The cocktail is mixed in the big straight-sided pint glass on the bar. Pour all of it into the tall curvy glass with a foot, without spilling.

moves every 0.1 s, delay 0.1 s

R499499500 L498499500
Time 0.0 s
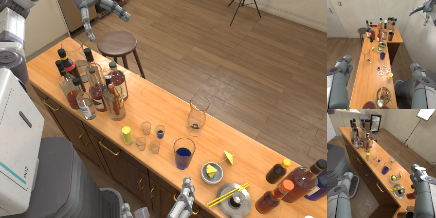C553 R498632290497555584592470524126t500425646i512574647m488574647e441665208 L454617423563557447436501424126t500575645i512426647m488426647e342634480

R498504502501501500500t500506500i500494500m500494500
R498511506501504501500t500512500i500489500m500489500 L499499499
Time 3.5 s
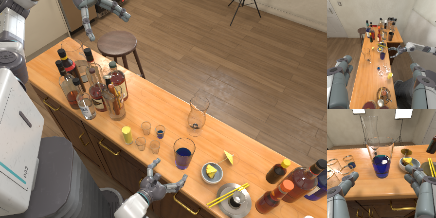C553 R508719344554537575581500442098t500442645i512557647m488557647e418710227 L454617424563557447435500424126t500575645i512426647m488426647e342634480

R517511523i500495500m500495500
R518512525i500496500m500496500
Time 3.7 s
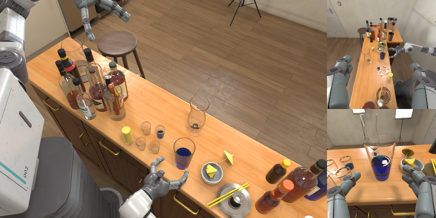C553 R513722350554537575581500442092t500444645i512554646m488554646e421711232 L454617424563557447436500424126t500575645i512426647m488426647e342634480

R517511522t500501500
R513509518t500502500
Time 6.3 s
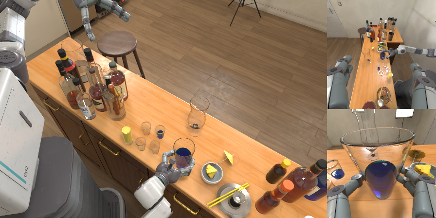C553 R520727360554537575581500442064t500458645i512540646m488539646e428714244 L454617424563557447435500424126t500575645i512426647m488426647e342634480

R499498497
hold
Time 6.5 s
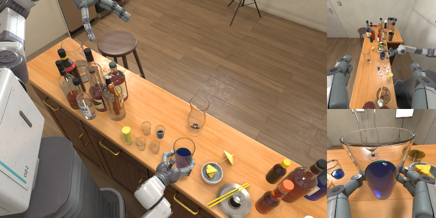C553 R520727360554537575581500442064t500458645i512540646m488539646e428713244 L454617424563557447435500424126t500575645i512426647m488426647e342634480

hold
hold
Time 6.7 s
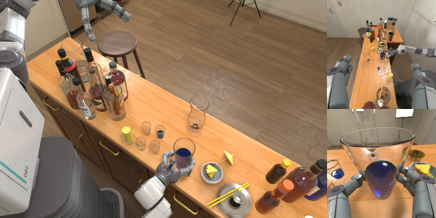C553 R520727360554537575581500442064t500458645i512540646m488539646e428713243 L454617424563557447435500424126t500575645i512426647m488426647e342634480

R499491499
R499484500
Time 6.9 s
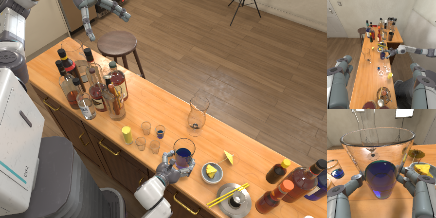C553 R520727360554538575581500442064t500458645i512540646m488539646e428713243 L454617424563557447435500424126t500575645i512426647m488426647e342634480

R498472503
R496464507500499500500e507499509
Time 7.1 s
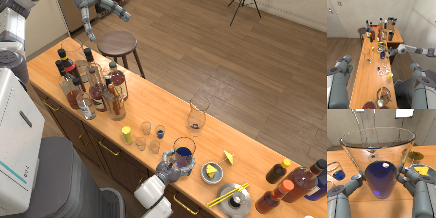C553 R519720361554538575581500442064t500458645i512540646m488539646e429713244 L454617424563557447435500424126t500575645i512426647m488426647e342634480

R495457514501498503500
R494456520502496506500
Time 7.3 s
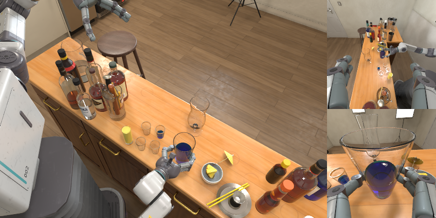C553 R519714363552538576582502443064t500458645i512540646m488539646e431713247 L454617424563557447435500424126t500575645i512426647m488426647e342634480

R493459525503494509500
R492464527503494512500
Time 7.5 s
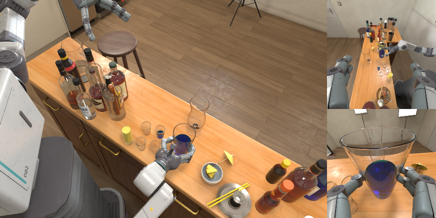C553 R517705369546540579584508446064t500458645i512540646m488539646e436711251 L454617424563557447436500424126t500575645i512426647m488426647e342634480

R493469528504494513500
R493472528505494514500
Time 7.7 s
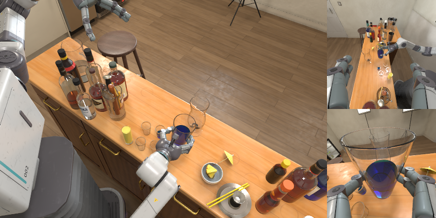C553 R516699375539543582585518450064t500458645i512540646m488539646e441709256 L454617424563557447436500424126t500575645i512426647m488426647e342634480

R493477525505495513500e515493529
R494482520504496511500
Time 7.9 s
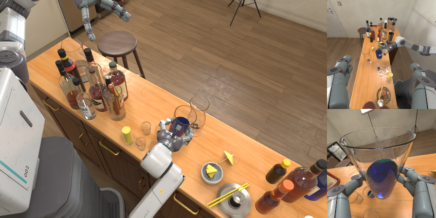C553 R514695381531543585585528454064t500458645i512540646m488539646e444707262 L455617424563557447435500424126t500575645i512426647m488426647e342634480

R496489513503497507500
R498491508502498505500
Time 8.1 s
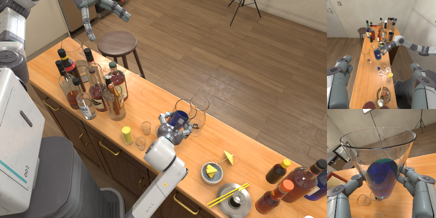C553 R513693385527544586584534457064t500458645i512540646m488539646e446706266 L454617424563557447436500424126t500575645i512426647m488426647e342634480

hold
hold
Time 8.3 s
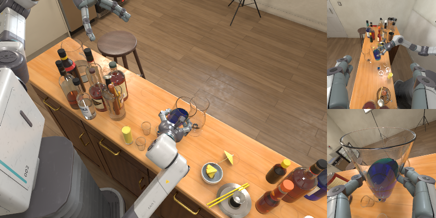C553 R513692386525544587583536458064t500458645i512540646m488539646e447705267 L454617424563557447435500424126t500575645i512426647m488426647e342634480

hold
hold
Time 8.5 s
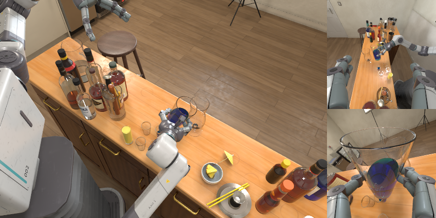C553 R513692386525544586583536458064t500458645i512540646m488539646e447705267 L454617424563557447435500424126t500575645i512426647m488426647e342634480

hold
hold
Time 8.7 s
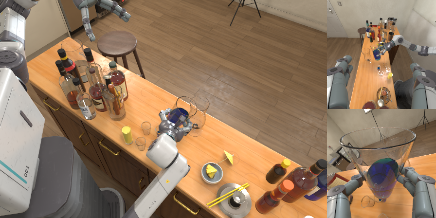C553 R513692386525544586583536458064t500458645i512540646m488539646e447706267 L454617424563557447435500424126t500575645i512426647m488426647e342634480

R498498499
hold
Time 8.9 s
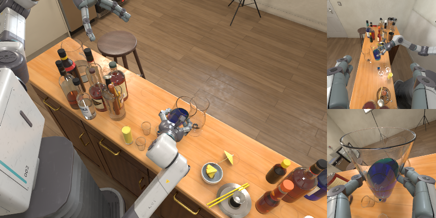C553 R513692386525544586583536458064t500458645i512540646m488539646e446706267 L454617424563557447435500424126t500575645i512426647m488426647e342634480

R498497499
hold
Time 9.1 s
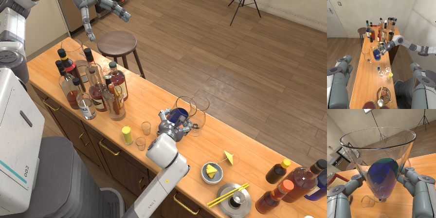C553 R513692386525544586583536458064t500458645i512540646m488539646e446706267 L454617424563557447435500424126t500575645i512426647m488426647e342634480

hold
hold
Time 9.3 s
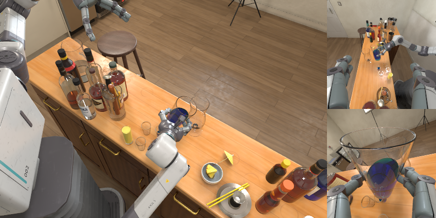C553 R513692386525544586583536458064t500458645i512540646m488539646e446706267 L454617424563557447435500424126t500575645i512426647m488426647e342634480

R498495503501500503500
R498492509502499506500
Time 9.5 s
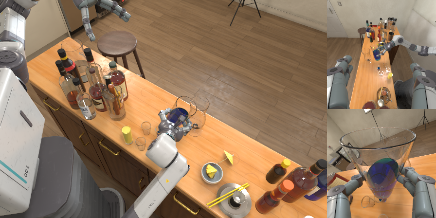C553 R513691388524544587582539458064t500458645i512540646m488539646e447705268 L454617424563557447435500424126t500575645i512426647m488426647e342634480

R497489517503498510500
R497487522504497513500
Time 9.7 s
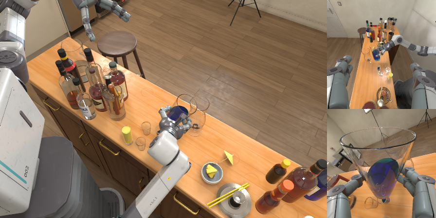C553 R513690390520544588580544460064t500458645i512540646m488539646e448704272 L454617424563557447435500424126t500575645i512426647m488426647e342634480

R496486526504498516500
R497487526504499517500
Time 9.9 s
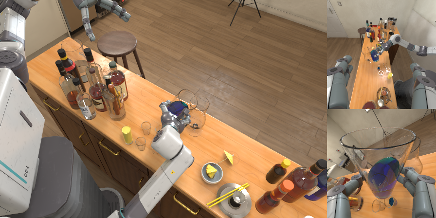C553 R512687398512543589574557463064t500459645i512540646m488539646e450702278 L454617424563557447436500424126t500575645i512426647m488426647e342634480

R499489525504499516500
R500491523504499516500e504489531
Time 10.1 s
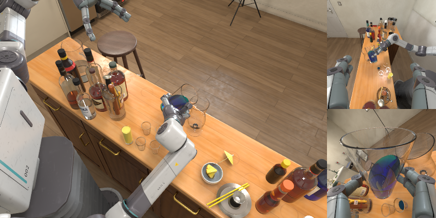C553 R512686402507542590569564465064t500459645i512540646m488539646e451699283 L454617424563557447436500424126t500575645i512426647m488426647e342634480

R501491519503500515500
R502493514503501513500
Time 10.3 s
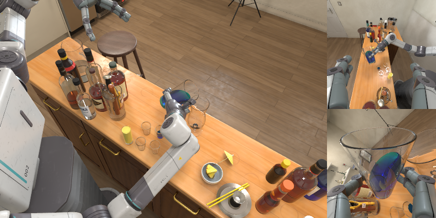C553 R512685407502541591561572466064t500459645i512540646m488539646e452697289 L454617424563557447436500424126t500575645i512426647m488426647e342634480

R503492506503500511500
R502492501502500510500
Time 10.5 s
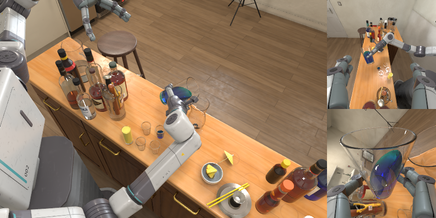C553 R513684409498539592553579468064t500459645i512540646m488539646e452696292 L454617424563557447436500424126t500575645i512426647m488426647e342634480

R501492498502500508500
R500494497502500507500
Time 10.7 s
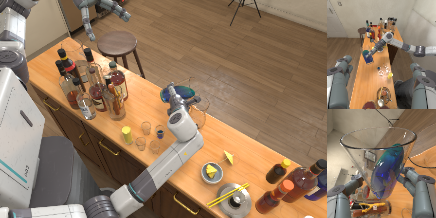C553 R513683410496538592549581469064t500459645i512540646m488539646e453695293 L454617424563557447435500424126t500575645i512426647m488426647e342634480

R500496497502500506500
R499496498502501505500
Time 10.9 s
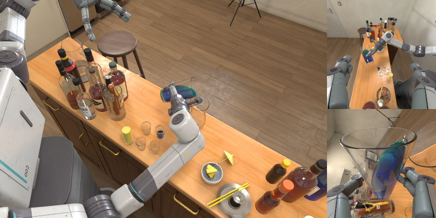C553 R513683409494537593545584470064t500459645i512540646m488539646e453694294 L454617424563557447435500424126t500575645i512426647m488426647e342634480

R499497499501501506500
R499498499501500506500
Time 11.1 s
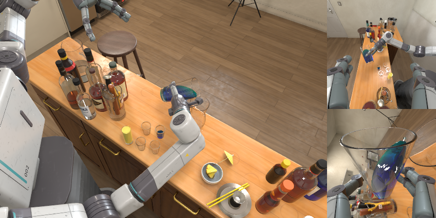C553 R513683409494536593541586470064t500459645i512540646m488539646e453694294 L454617424563557447435500424126t500575645i512426647m488426647e342634480

R499497498502500506500
R498498498502500506500
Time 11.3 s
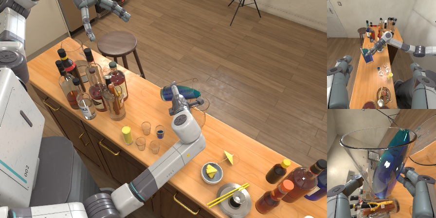C553 R513682409492534594538588471064t500459645i512540646m488539646e453694295 L454617424563557447436500424126t500575645i512426647m488426647e342634480

R498497498501500506500
R499497498501500506500
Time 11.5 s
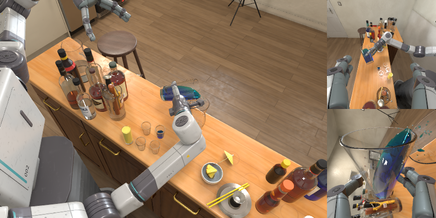C553 R513683409490533594533590472064t500459645i512540646m488539646e453694295 L454617424563557447435500424126t500575645i512426647m488426647e342634480

R500496498502500506500
R500496498502500506500
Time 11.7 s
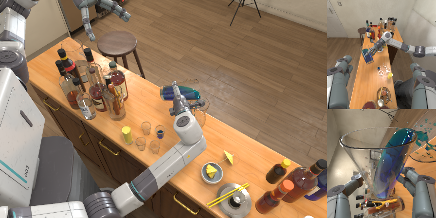C553 R513682409489532594529592473064t500459645i512540646m488539646e453694296 L454617424563557447435500424126t500575645i512426647m488426647e342634480

R499495498502500506500
R499496498501500506500
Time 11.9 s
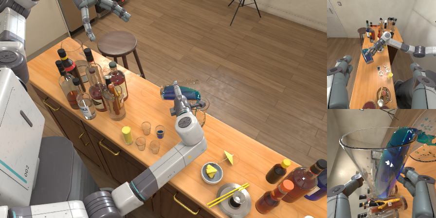C553 R514682409487530595524594474064t500459645i512540646m488539646e453694296 L454617424563557447435500424126t500575645i512426647m488426647e342634480

R499496498501500506500
R500494498502500506500
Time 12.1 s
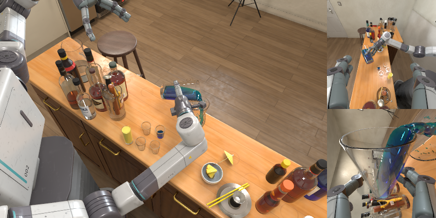C553 R514681409486529595520595474064t500459645i512540646m488539646e453693297 L454617424563557447435500424126t500575645i512426647m488426647e342634480

R500494498502500506500
R500494498501500505500
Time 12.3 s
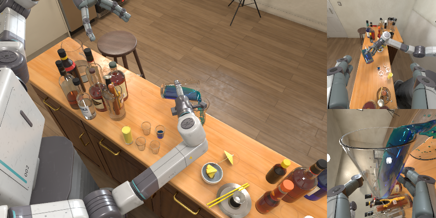C553 R514681409484527595515596476064t500459645i512540646m488539646e453693297 L454617424563557447435500424126t500575645i512426647m488426647e342634480

R500494498501500505500
R500494498502500506500
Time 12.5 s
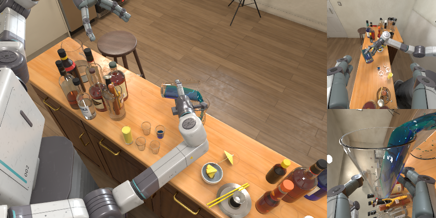C553 R514680409484526595513596476064t500459645i512540646m488539646e453692298 L454617424563557447435500424126t500575645i512426647m488426647e342634480

R500494498502500506500
R500493497501500506500
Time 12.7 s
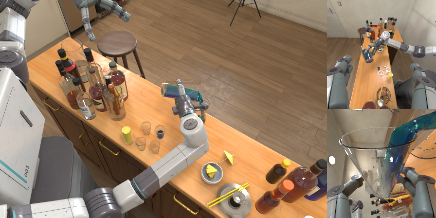C553 R515679409482524596507597477064t500459645i512540646m488539646e453692298 L454617424563557447435500424126t500575645i512426647m488426647e342634480

R501493497501500507500
R501493498502500507500
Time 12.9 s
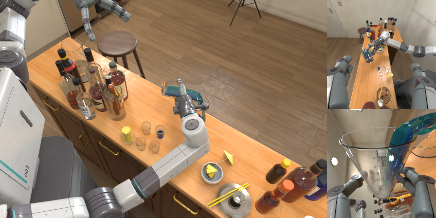C553 R515678409481523596503597478064t500459645i512540646m488539646e453691299 L454617424563557447435500424126t500575645i512426647m488426647e342634480

R502492498502500508500
R503491498502500510500
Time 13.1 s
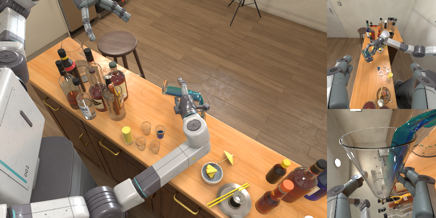C553 R516677409479519596495598479064t500459645i512540646m488539646e454690299 L454617424563557447435500424126t500575645i512426647m488426647e342634480

R504490497503500512500
R505490497503500512500
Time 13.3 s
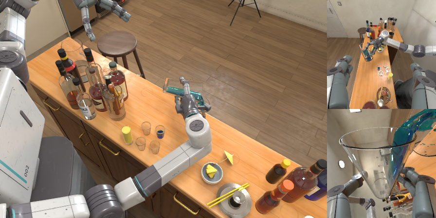C553 R517675409478517596489597481064t500459645i512540646m488539646e454689300 L454617424563557447435500424126t500575645i512426647m488426647e342634480

R507489496503500513500
R507489496503500514500
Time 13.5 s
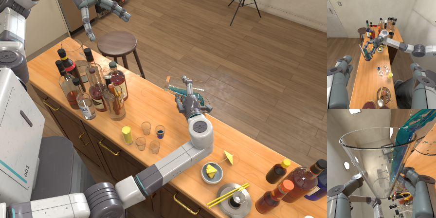C553 R518673408477512596480596483064t500459645i512540646m488539646e455687301 L454617424563557447435500424126t500575645i512426647m488426647e342634480

R507489496504501514500
R506491497503501514500
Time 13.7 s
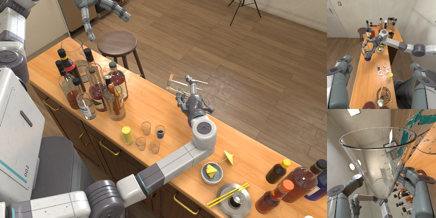C553 R520671408476507597469594485064t500459645i512540646m488539646e455686303 L454617424563557447435500424126t500575645i512426647m488426647e342634480

R504494497502500511500
R502494497502500507500
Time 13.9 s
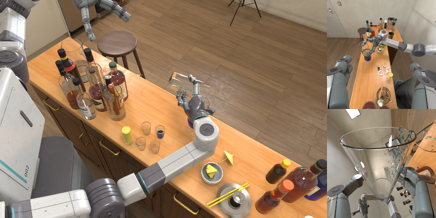C553 R521670408475504597461591486064t500459645i512540646m488539646e456684303 L454617424563557447435500424126t500575645i512426647m488426647e342634480

R500496498
R499497499501500501500
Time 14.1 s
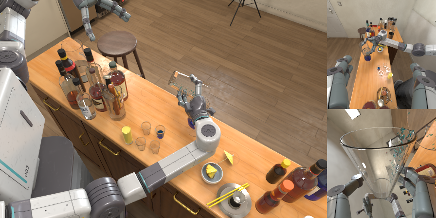C553 R522670408476502597458590487064t500459645i512540646m488539646e456684304 L454617424563557447435500424126t500575645i512426647m488426647e342634480

hold
hold
